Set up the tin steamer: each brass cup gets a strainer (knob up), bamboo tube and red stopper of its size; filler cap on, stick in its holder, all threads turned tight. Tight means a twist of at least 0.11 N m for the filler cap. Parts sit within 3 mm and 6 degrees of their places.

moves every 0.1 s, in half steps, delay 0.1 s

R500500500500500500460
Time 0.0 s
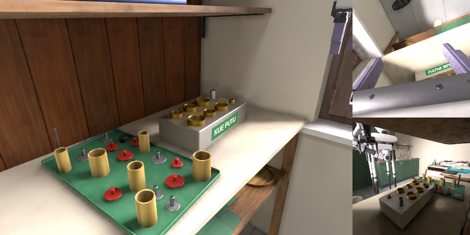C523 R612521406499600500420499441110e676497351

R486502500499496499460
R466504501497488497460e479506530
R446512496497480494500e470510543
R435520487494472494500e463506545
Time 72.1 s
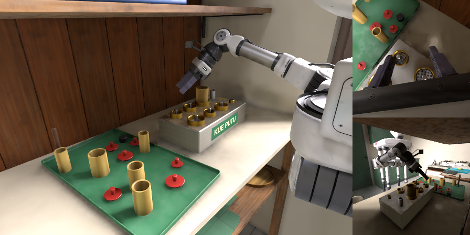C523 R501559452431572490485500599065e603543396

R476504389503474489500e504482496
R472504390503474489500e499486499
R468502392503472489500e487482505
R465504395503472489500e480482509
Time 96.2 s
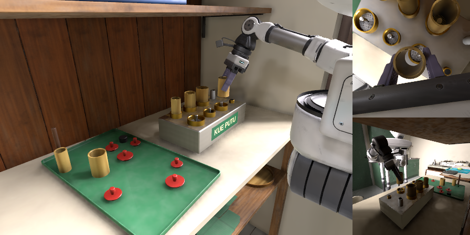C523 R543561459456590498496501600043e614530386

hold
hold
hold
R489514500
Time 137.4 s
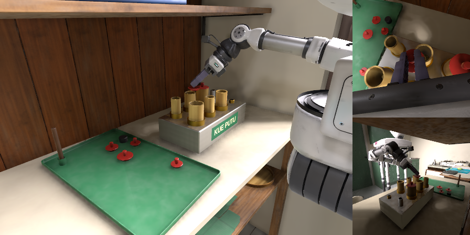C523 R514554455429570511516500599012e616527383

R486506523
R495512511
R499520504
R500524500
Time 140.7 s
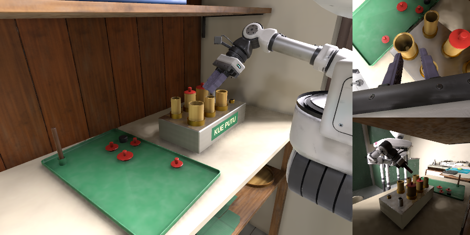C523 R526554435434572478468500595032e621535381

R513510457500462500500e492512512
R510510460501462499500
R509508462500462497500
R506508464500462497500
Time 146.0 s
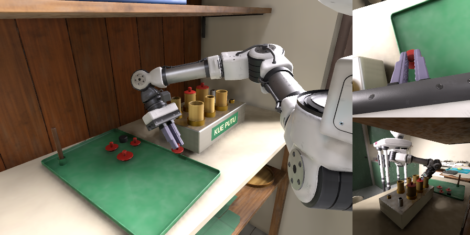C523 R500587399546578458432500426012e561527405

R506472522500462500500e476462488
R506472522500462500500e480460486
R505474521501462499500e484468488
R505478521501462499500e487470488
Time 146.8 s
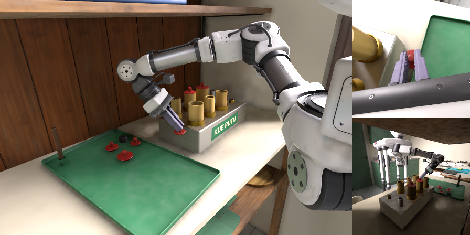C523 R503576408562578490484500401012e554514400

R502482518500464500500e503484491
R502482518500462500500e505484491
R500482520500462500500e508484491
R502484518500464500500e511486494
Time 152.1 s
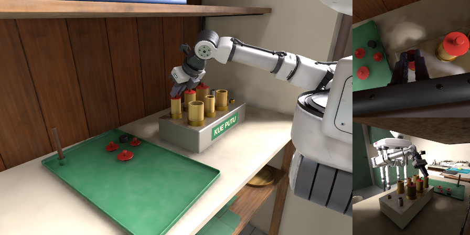C523 R497560445458577548576500566012e606541394

hold
hold
R500500500500500500500
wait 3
R500500500500500500520
hold
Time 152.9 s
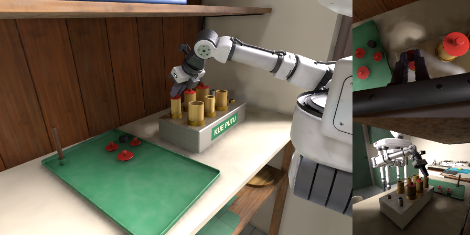C523 R497560445458577548575500566012e606540394

hold
hold
hold
hold
R500494500
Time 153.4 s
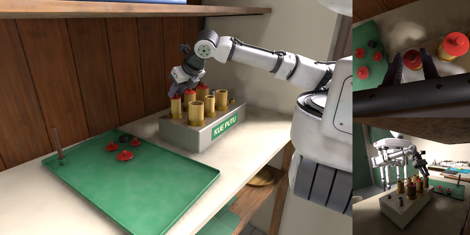C523 R497560445458577548575500566032e606541394

R499474499499500499500
R494462489
R485468469
R475484448499504499500
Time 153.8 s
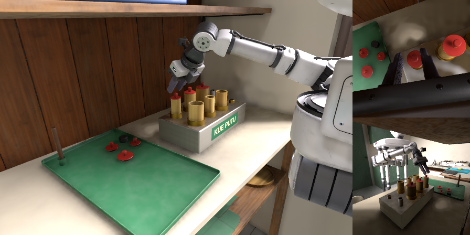C523 R496555443459578547576500565032e604538395

R460504432497510497500e469464509
R447522422494516494500e451458517
R437536424491522495500e428464526
R431542434491524495500e409468529
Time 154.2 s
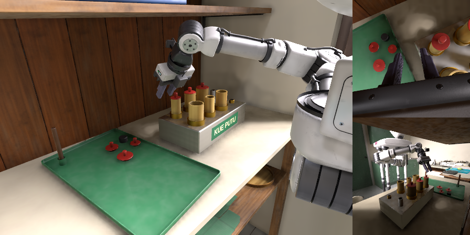C523 R487557428465580548581500559032e598531397

R421540447490526493500e389470529
R414538459489528495500e373478525
R406538477489528495500e370490520
R405540495490528496500e373500511
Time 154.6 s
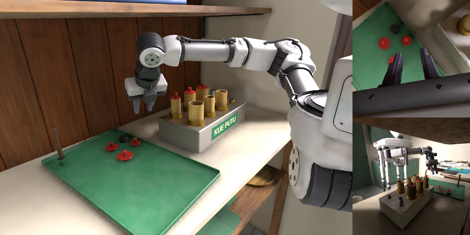C523 R469566417479585547591500541032e574525403

R405542509491524497500
R409542520490520499500
R416542530493516499500
R429542531496512499500
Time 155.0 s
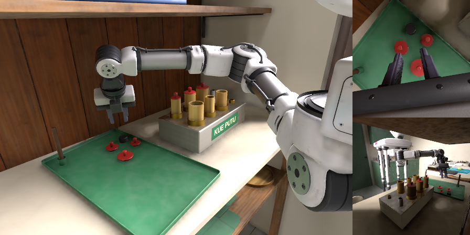C523 R449575420489589544597500524032e548527405

R452540524497508500500
R478532515
R493516507
hold
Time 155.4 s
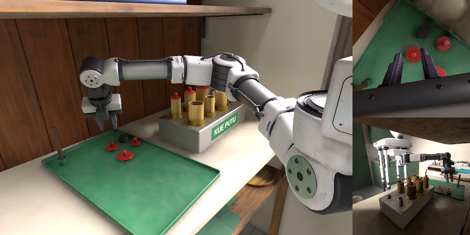C523 R440582424492590543598499519032e535533404

hold
R501500501
hold
R500504500
R499532501e501506501
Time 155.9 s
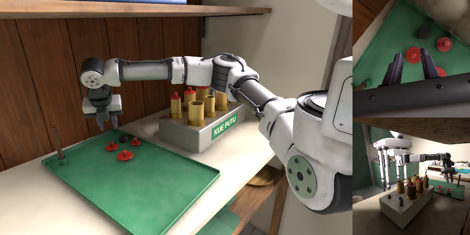C523 R440582424492590543598500519032e535533404

R499566501
R499576501
R497568500
R499540499
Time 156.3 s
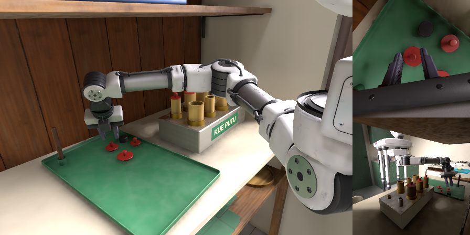C523 R440594424492590543598500519032e535538404

R501514499
hold
R500500500
R500500500499500501467
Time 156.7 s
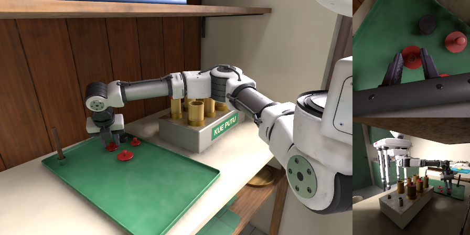C523 R440599424492590543598500520032e535541405

R500500500
R500500500500500500500
hold
hold
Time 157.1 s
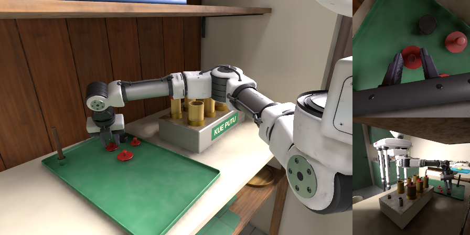C523 R440599424491590542598500520028e535541405

hold
R500498500
R506484497
R515464493
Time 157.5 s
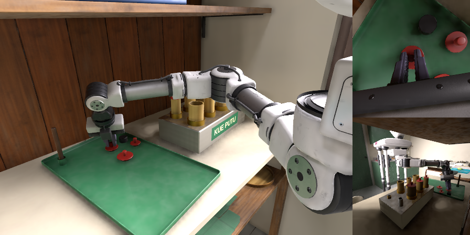C523 R440599424491590543598500520012e535541405

R539448482e538464503
R564444473e561460506
R581446467e575464505
R588448468e579464501
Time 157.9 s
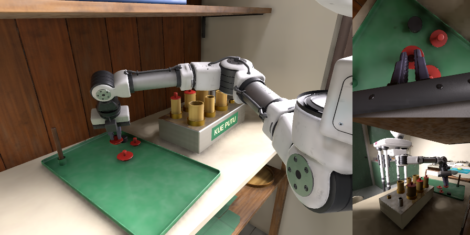C523 R448589420491590543598500520012e543535406

R591448471
R593446475
R594446482
R596448489
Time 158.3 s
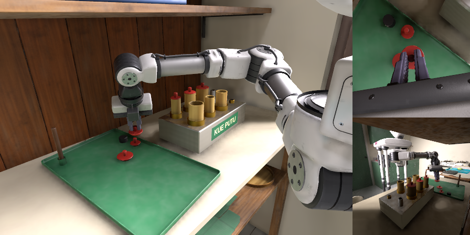C523 R467577414491590543598501520012e562528405

R596448498e593480478
R595446505e593480472
R594448512e591488468
R594452521e591498465
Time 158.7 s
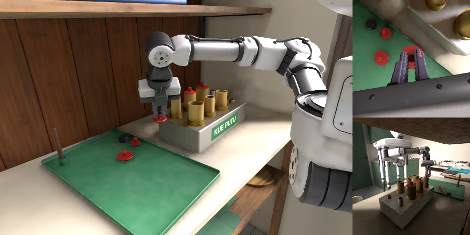C523 R488566413491590543598501520012e582524401

R594456532e588504463
R593460542e580510463
R589468552e570516464
R583474563e562520468
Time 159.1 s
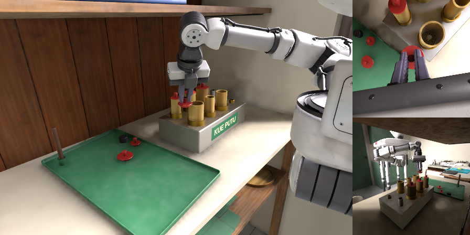C523 R508556420491590542598501520012e601524393

R578482572e552522472
R575488578e539518476
R568492582e528516482
R561496586e517516491
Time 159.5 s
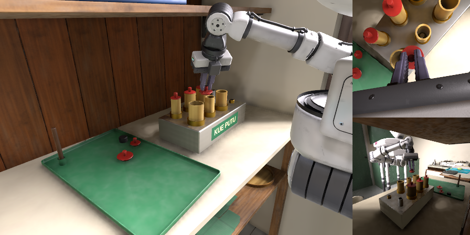C523 R526551435491590542598501520012e613529386

R556502586e508514497
R549506582
R535516564
R519524541
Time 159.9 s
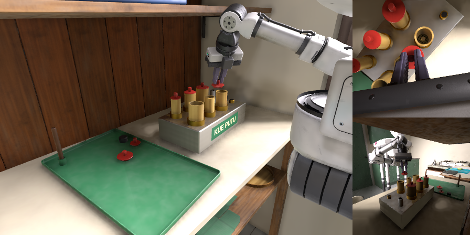C523 R538552453491590542598501520012e615532385

R506518520
hold
hold
R500500500
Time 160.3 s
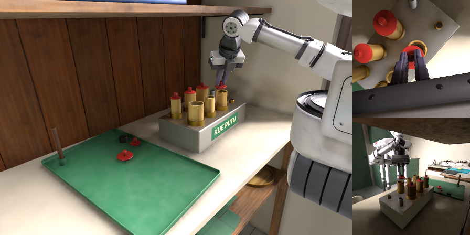C523 R541555459491590543598500520012e615535386

hold
R504502504
R510506515
R513510524499500499500
R507514515
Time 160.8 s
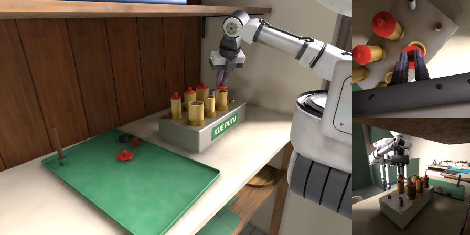C523 R542556460491590543598500519012e616536386

R502520504
R500524500
R500524500e507508496
R500522500
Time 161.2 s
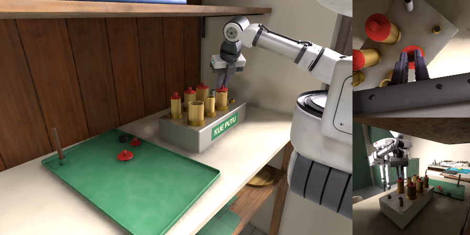C523 R543560462492590542598500520012e616538387

R501520499
hold
R501516501
R500510500
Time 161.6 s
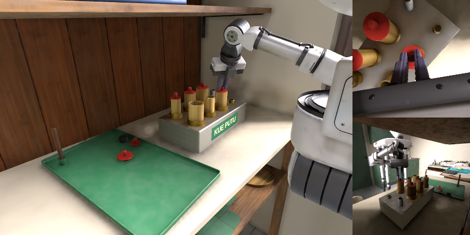C523 R543561462491589544598500520012e617539386

R500506500
hold
hold
R500500500500500500500
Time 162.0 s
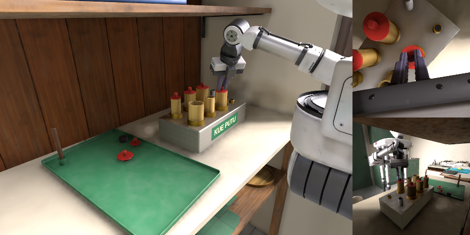C523 R543561462491590543598500520012e616538386

hold
hold
hold
R500502500500500500520
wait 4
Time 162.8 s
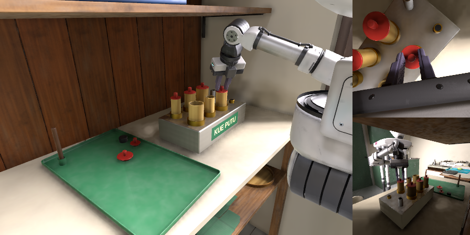C523 R543561462491590543598500520031e616538386

R500498500
R500494500
R500480500
R497464497
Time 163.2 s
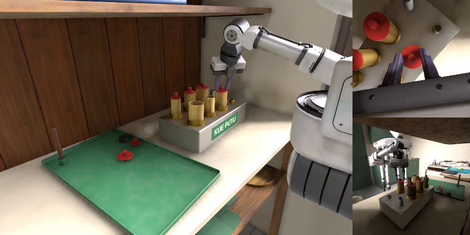C523 R543560462491590543598500520032e616538386

R485460481501500501500
R469464460506498503500
R451472439511496503500e505484491
R438480426514494503500e500482494
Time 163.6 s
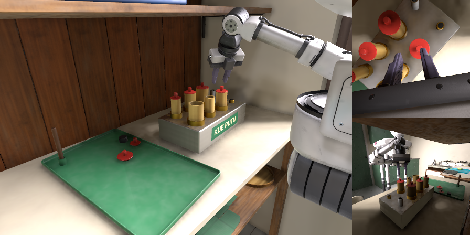C523 R538552456490588546598501521032e615535386

R429492424513494501500e492484503
R422500428510494501500e479484513
R414510437506494503500e462486525
R408518445504494504500e453492532
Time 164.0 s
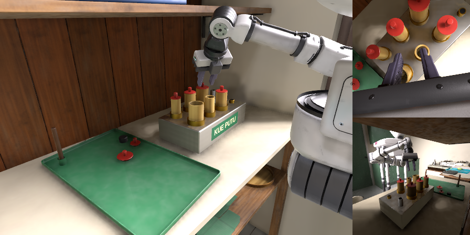C523 R522550440487584553597499525032e614531386

R406526457501494501500e439490538
R404534464500494500500e432490540
R403542474497494500500
R405548484496494499500
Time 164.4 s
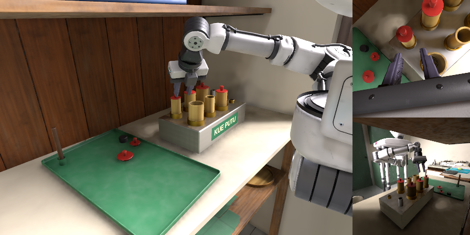C523 R501557431484583553596500529032e601529394

R405552492493494499500
R407556496491494497500
R408558501491496497500e413516527
R410556505491496497500e416516522
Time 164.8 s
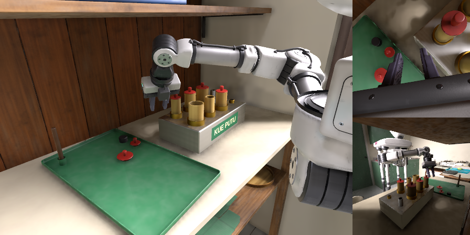C523 R481569429484586548594500533032e582531403

R414554506491494497500
R422550506491496497500
R441538504493498499500
R460524504497498500500
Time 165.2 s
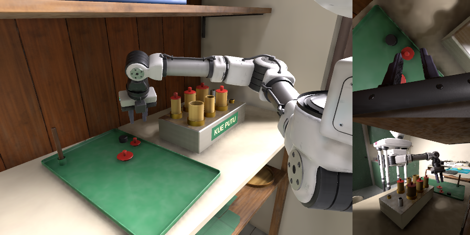C523 R463580431485590542594500535032e564536407

R482512502
R494504500
hold
hold
R501536501
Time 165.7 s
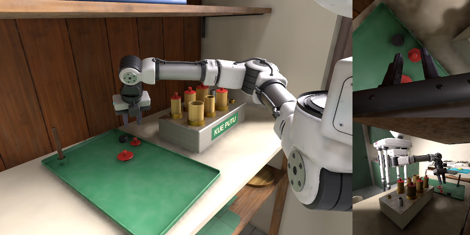C523 R459583431484590541593500536032e559538407

R501572501e504532504
R501580501499500499500e504536504
R501562499e503528503
R501534499
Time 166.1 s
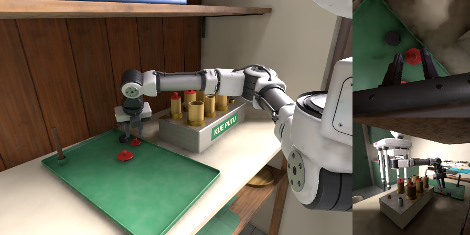C523 R459594431485590541593500536032e559543408

R500510500
hold
hold
R500500500499500501467
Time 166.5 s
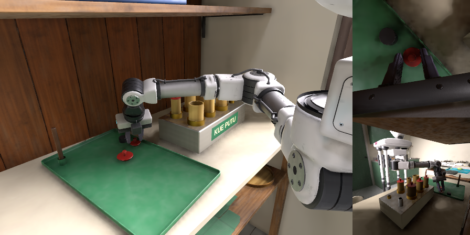C523 R459599431485590540593500536032e559545408

hold
hold
hold
hold
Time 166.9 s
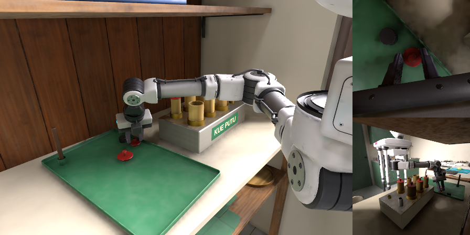C523 R459599431484590540593500536027e559546408

hold
hold
hold
R500496500
R506480497
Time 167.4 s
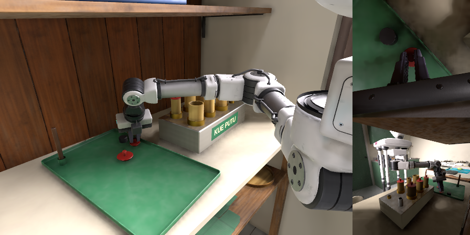C523 R459599431484590540593500536012e559546408

R515460490
R535444478
R552436469
R566436466e561460489
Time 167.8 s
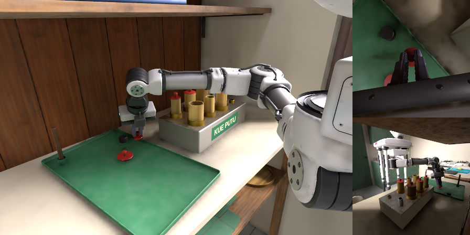C523 R465589427484590540593501536012e563542408

R571436466
R576436470
R580438477
R580436485
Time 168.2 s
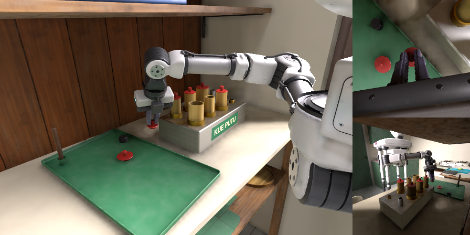C523 R480575421484590540593501536012e577535405

R580436494
R582436504
R582438515e570484464
R583446529e568488463
